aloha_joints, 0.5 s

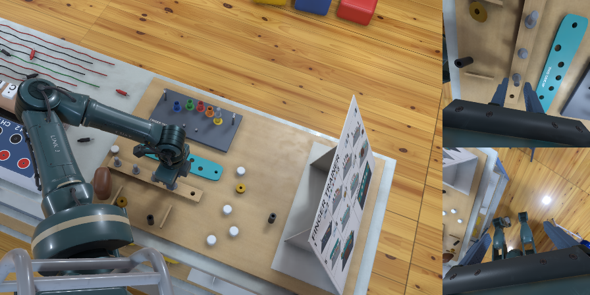R joints 118 37 -87 117 -61 97 -98, 335 -109 328, 0 0 -100, 0 -100 0, 110. L joints 69 101 -91 126 -100 70 -14, 274 430 67, 0 0 -100, 65 76 0, 33. Torso joints 352. Base. Camera 150 -115 1217, 21 45 -87, 95 -31 7
[1.206, 1.763, -1.594, 2.196, -1.747, 1.218, -0.241, 0.30, 2.058, 0.650, -1.518, 2.044, -1.063, 1.693, -1.703, 1.00, 0.352, 0.000, 0.000, 0.000]

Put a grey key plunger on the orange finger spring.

[1.168, 1.736, -1.632, 2.170, -1.789, 1.151, -0.226, 0.30, 2.058, 0.650, -1.518, 2.044, -1.063, 1.693, -1.703, 1.00, 0.352, 0.000, 0.000, 0.000]
